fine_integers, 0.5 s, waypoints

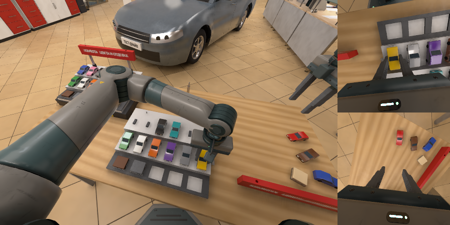R 504 -518 233, 0 1 -100, -100 -1 0, 64. L 356 -144 57, 0 0 -100, 26 97 0, 37. Base. Head 0 48. Camera 134 -4 595, 67 0 -75, 0 -100 0
50381,-51798,23265,-22230,22085,145,6379,35585,-14379,5745,-4044,-31151,-19,3736,0,0,0,6,8374

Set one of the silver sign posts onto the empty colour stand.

50373,-51793,23269,-22233,22087,139,6379,35576,-14370,5716,-4051,-31155,-14,5236,2,-9,-3,-23,8372
